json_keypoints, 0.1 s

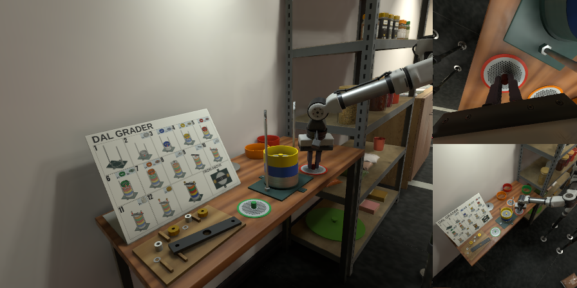R 482 467 24, 11 -12 -99, 76 65 0, 15. Base. Camera 74 1286 407, 73 -62 -30, -67 -74 -9
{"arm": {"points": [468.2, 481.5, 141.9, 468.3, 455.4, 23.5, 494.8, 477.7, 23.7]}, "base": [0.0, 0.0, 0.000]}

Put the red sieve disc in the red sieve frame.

{"arm": {"points": [475.9, 473.7, 159.9, 481.6, 452.2, 41.6, 496.9, 465.2, 41.7]}}
